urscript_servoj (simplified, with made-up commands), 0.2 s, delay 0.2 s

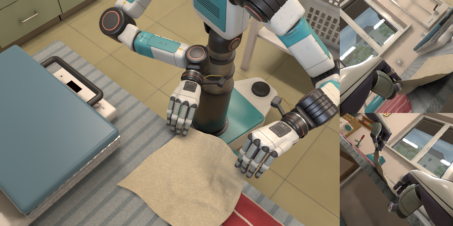R joints 63 -1 -98 112 -26 -76 76, 390 282 -3, 59 41 -69, 50 49 72, 33, tips 15 23 122, 21 74 123, 4 69 123, -12 69 119, -28 71 108. L joints -28 31 62 132 78 -45 -25, 375 483 85, 68 8 -73, -73 10 -67, 0, tips 16 -39 121, 21 -52 120, 5 -45 122, -12 -48 120, -28 -49 106. Torso joints 289. Camera 715 681 792, -33 -48 -81, -82 58 0
right: servoj([1.0920, -0.0160, -1.7091, 1.9635, -0.4554, -1.3222, 1.3235])
right: rq_move(164)
right: set_thumb([0.015, 0.023, 0.122])
right: set_index([0.021, 0.074, 0.123])
right: set_middle([0.004, 0.069, 0.123])
right: set_ring([-0.012, 0.069, 0.119])
right: set_little([-0.028, 0.071, 0.108])
left: servoj([-0.4873, 0.5406, 1.0864, 2.3068, 1.3604, -0.7876, -0.4305])
left: rq_move(255)
left: set_thumb([0.016, -0.039, 0.121])
left: set_index([0.021, -0.052, 0.120])
left: set_middle([0.005, -0.045, 0.122])
left: set_ring([-0.012, -0.048, 0.120])
left: set_little([-0.028, -0.049, 0.106])
set_torso([0.289])

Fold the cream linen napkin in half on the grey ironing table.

right: servoj([1.0862, -0.0203, -1.7144, 1.9539, -0.5015, -1.3135, 1.3389])
right: rq_move(194)
right: set_thumb([0.015, 0.029, 0.122])
right: set_index([0.021, 0.070, 0.123])
right: set_middle([0.004, 0.062, 0.123])
right: set_ring([-0.012, 0.061, 0.119])
right: set_little([-0.028, 0.062, 0.108])
left: servoj([-0.4878, 0.5401, 1.0873, 2.3065, 1.3603, -0.7877, -0.4305])
left: set_thumb([0.021, -0.074, 0.099])
left: set_index([0.019, -0.030, 0.109])
left: set_middle([0.005, -0.036, 0.116])
